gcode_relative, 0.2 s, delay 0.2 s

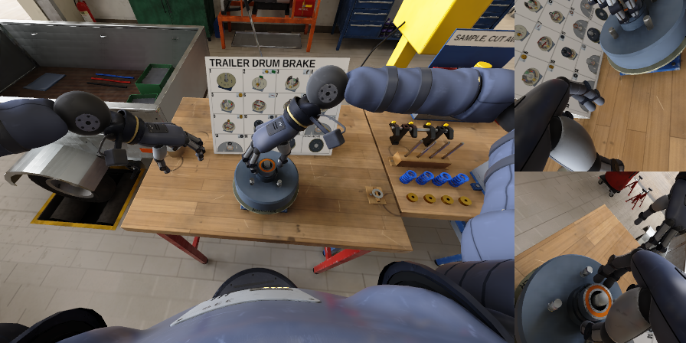R 402 -72 1000, 0 0 -100, -6 100 0, 52, tips 15 13 124, 24 80 125, 6 81 125, -10 41 61, -22 40 55. L 450 150 988, 0 0 -100, -42 91 0, 75, tips 15 -2 124, 24 -92 125, 6 -92 125, -10 -40 66, -21 -39 60. Base. Head -7 56. Camera 120 -9 1398, 55 -7 -83, -13 -99 0

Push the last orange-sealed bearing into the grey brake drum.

T1 G91 G1 X0.2 Y0.9 Z5.1 A0.5 B-0.1 C0.0 S50.2
T1 M100 (ring) 0.1 -0.1 1.4
T1 M100 (little) -0.6 0.1 1.0
T2 G91 G1 X0.0 Y0.0 Z0.0 A0.0 B0.0 C0.0 S75.0
